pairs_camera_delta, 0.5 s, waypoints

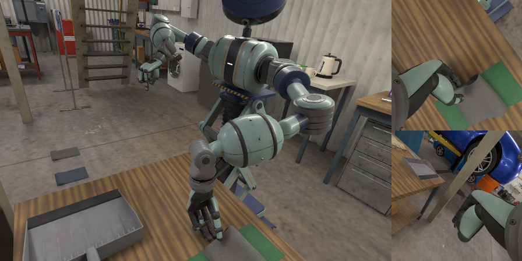R -222 -194 1018, -21 92 34, -63 14 -77, 0, tips 21 44 80, 17 48 125, 6 44 74, -10 40 66. L 49 268 571, 35 91 -22, 44 -37 -82, 21, tips 15 -29 124, 24 -65 125, 6 -65 125, -10 -40 66. Camera 1379, 9 -88 -46

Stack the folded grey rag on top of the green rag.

R: position x=+0 y=+0 z=+0 thumb thumb_x=+1 thumb_y=+0 thumb_z=+0 index index_x=-1 index_y=+0 index_z=+0 middle middle_x=+0 middle_y=+0 middle_z=+0 ring ring_x=+0 ring_y=+0 ring_z=+0 | L: position x=-17 y=-160 z=+63 grip=+1 thumb thumb_x=+0 thumb_y=+0 thumb_z=+0 index index_x=+0 index_y=+0 index_z=+0 middle middle_x=+0 middle_y=+0 middle_z=+0 ring ring_x=+0 ring_y=+0 ring_z=-1
